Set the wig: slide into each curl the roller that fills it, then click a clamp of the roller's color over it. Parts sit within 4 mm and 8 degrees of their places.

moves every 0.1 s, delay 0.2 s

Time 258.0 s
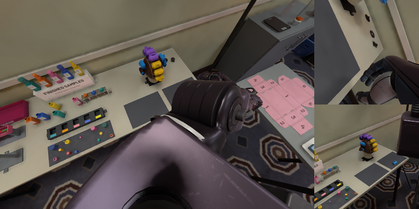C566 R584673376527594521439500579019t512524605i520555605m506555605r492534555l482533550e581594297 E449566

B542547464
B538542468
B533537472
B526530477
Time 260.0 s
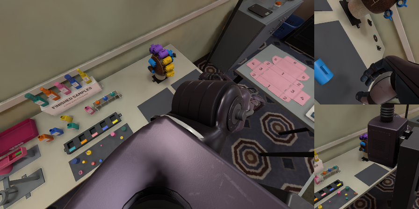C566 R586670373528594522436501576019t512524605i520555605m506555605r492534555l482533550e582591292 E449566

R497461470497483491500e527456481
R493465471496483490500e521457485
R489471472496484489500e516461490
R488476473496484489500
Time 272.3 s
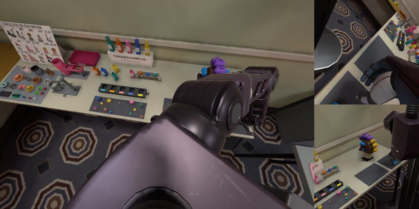C566 R601677297513599511402511519019t512524605i520555605m506555605r492534555l482533550e584577307 E449566

R502503499505518496500
R502503500505518497500
R503503500505519497500
R503503500504519497500
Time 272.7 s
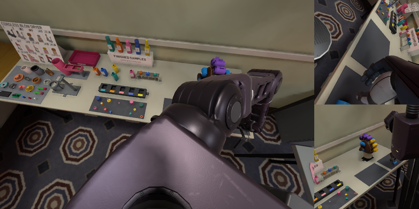C566 R602679297520597513410513542019t512524605i520555605m506555605r492534555l482533550e585578305 E449566

R503502500504518497500
R503501500505518497500
R503501501505518498500
R504501501504519498500
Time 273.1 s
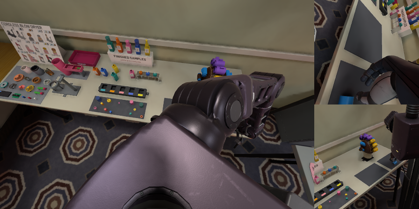C566 R604680297528595513427513568019t512524605i520555605m506555605r492534555l482533550e586578302 E449566

R504500501504519498500
R504500501504519498500
R505500501504518498500
R506500501503519499500
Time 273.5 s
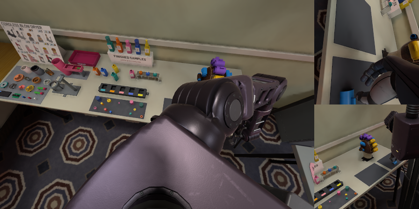C566 R606680297533594510446510584019t512524605i520555605m506555605r492534555l482533550e586579300 E449566

R506500501503519499500
R506501501503519499500
R506502501503519500500
R507502501503519501500
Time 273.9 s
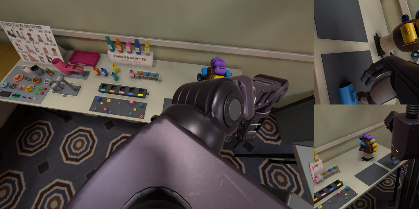C566 R609681297537593505471507595019t512524605i520555605m506555605r492534555l482533550e587579299 E449566

R507503500503519501500
R507503500503517501500
R506502501503516501500
R505501501502512501500
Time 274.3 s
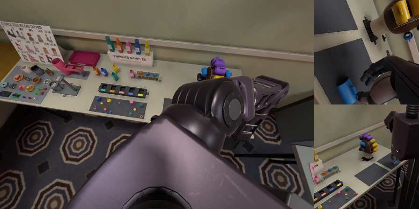C566 R613682297536593499498502600019t512524605i520555605m506555605r492534555l482533550e587579298 E449566

R503501500501508501500
hold
hold
hold
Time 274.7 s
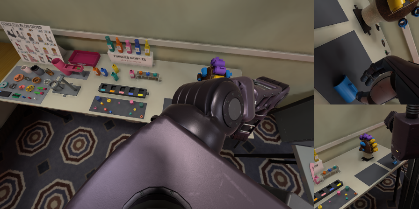C566 R615683298534594496513500599019t512524605i520555605m506555605r492534555l482533550e587580297 E449566

R498506500
R498514500
R498516500
R499512500
